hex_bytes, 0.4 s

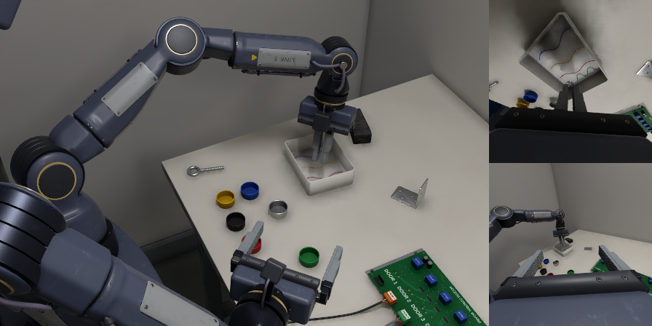R 52 754 607, 37 14 92, 93 5 -38, 110. L 131 979 1025, -13 95 -27, 90 0 -43, 8. Camera 1049, -2 70 72, 100 3 0

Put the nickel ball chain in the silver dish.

8008008008008008000007B87EE9F7800834801EB3
